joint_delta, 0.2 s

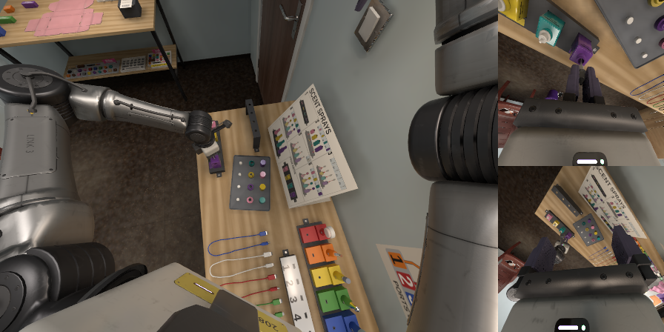R joints 107 -6 -62 40 75 -107 47, 640 44 591, 22 10 -97, 0 -100 -10, 94. L joints 91 56 -120 120 75 -65 33, 414 275 153, 0 0 -100, -55 -84 0, 11. Torso joints 385. Base. Head 24 69. Camera 211 22 748, 33 15 -93, 40 -91 0

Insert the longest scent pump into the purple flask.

L478492497486481516504489 B500500500
